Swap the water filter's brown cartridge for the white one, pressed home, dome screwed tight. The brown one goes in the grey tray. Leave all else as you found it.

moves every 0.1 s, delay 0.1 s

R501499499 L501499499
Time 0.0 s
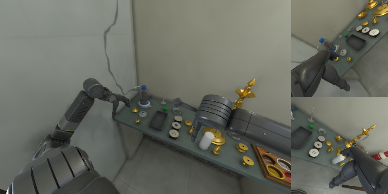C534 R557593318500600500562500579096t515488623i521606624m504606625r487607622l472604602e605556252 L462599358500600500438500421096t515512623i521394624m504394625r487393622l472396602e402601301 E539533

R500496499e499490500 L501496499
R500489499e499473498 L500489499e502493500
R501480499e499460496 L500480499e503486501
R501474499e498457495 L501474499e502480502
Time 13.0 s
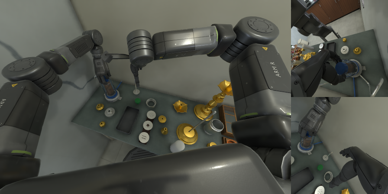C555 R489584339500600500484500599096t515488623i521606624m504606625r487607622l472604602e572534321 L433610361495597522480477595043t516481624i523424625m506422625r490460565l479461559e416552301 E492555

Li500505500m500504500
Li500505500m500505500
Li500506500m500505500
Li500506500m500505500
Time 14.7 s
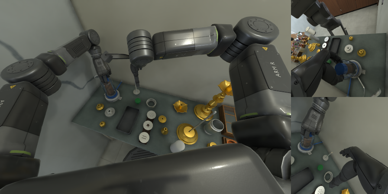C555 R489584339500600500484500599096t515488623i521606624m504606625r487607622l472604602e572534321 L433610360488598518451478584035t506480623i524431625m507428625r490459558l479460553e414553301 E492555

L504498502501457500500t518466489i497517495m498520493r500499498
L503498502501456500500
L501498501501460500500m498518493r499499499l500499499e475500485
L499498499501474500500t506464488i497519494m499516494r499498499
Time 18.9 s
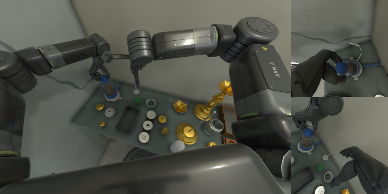C555 R489585339500600500484500599096t515488623i521606624m504606625r487607622l472604602e572535321 L433609361523597498597477494047t515485625i524423626m506424626r490458557l478459551e404544295 E492555

L501499500500561500500i500500499m501500500
L502498500500562500500t500499500i500501500r500500504l500500502e477499482
L502498500500561500500m500501500r500500502l500500502
L502499499501559500500r500500502
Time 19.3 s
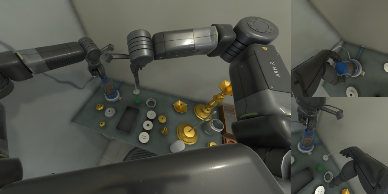C555 R489584339500600500484500599096t515488623i521606624m504606625r487607622l472604602e572534321 L433609361513597481556477420050t515486625i524421625m507421625r490459563l479461557e393542288 E492555

L503499499501555499500
L502499499500552499500r500500501l500500501e494507495
L502499499500552500500
L502498499501551500500
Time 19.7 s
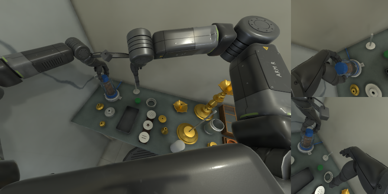C555 R489584339500600500484500599096t515488623i521606624m504606625r487607622l472604602e572534322 L434609361496597477481477405049t515485624i524421625m507421625r490459565l478461559e388545283 E492555

L503500497500552500500
L502499497500553500500
L502499497501555500500
L501499497501559500500
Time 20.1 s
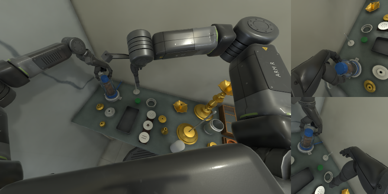C555 R489584339500600500484500599096t515488623i521606624m504606625r487607622l472604602e572534321 L434609361482597486421477443049t515485624i524421625m507421625r490459566l478461559e391551286 E492555

L502499497500561500500
L501499497500562500500
L501499497500562500500e538496522
L500499497500562500500
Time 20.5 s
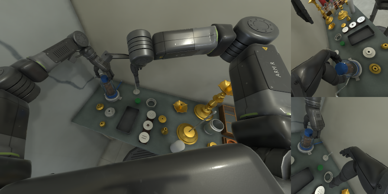C555 R489584339500600500484500599096t515488623i521606624m504606625r487607622l472604602e572534321 L434609361478598505405478523049t515485624i524421625m507421625r490459566l478461559e402555294 E492555

L499498497501562500500
L498499497501562501500
L498498498500551501500
L499498499500527501500e512494505
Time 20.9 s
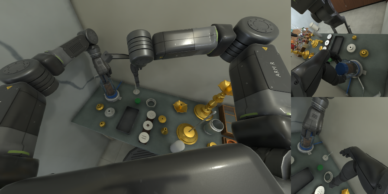C555 R489584339500600500484500599096t515488623i521606624m504606625r487607622l472604602e572534321 L433609360491598520458478588049t515485624i524421625m507421625r490459566l478461559e414553300 E492555

L500498499500508501500
hold
L500500499500500500500
hold
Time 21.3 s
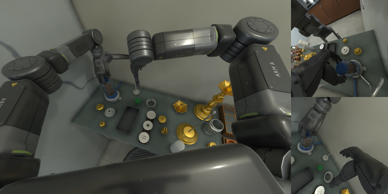C555 R489585339500600500484500599096t515488623i521606624m504606625r487607622l472604602e572535321 L434609361495598521480478596049t515485624i524421625m507421625r490459566l478461559e417552302 E492555

hold
Lt500495500i500505500m500505500
L501499498500499500500
Li500505500m500505500
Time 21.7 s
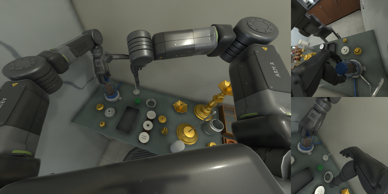C555 R489585339500600500484500599096t515488623i521606624m504606625r487607622l472604602e572535321 L433609361496598521480478596044t515483624i524424625m507424625r490459566l478461559e417552302 E492555

L500499498500499500500t500501500i500505500m500505500
L500499498501498500500i500505500m500505500
L500498499501498500500t500499500i500501500m500499500
L500498499500496500500t501492499i499502499m500501499l501500500
